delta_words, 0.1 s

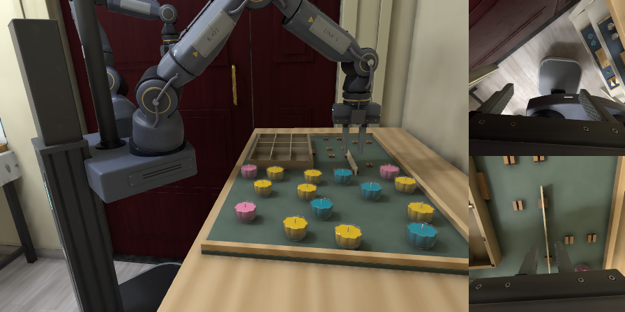R 307 256 776, 0 100 0, 98 0 -19, 26. L -237 70 1228, 0 100 0, 63 0 -77, 110. Base. Camera 1166, -2 32 95, 100 5 0

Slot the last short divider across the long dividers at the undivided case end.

R down 4 away 1 L right 0 tipaway 0 B500500500
